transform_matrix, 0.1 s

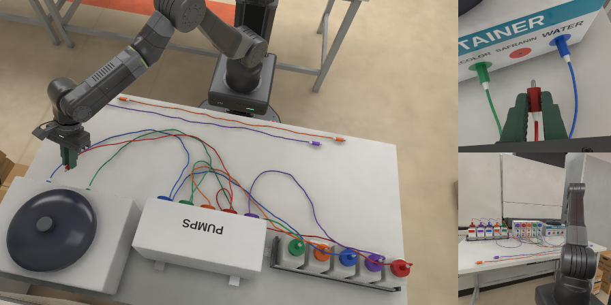R 648 -437 96, 48 -11 -87, -23 -97 -1, 14. Base. Camera 967 61 972, -46 -4 -89, -20 98 6
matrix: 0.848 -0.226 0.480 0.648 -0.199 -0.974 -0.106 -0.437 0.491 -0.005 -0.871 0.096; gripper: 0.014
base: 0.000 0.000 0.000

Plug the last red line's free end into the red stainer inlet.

matrix: 0.868 -0.055 0.493 0.669 -0.049 -0.998 -0.026 -0.438 0.494 -0.002 -0.869 0.071; gripper: 0.000
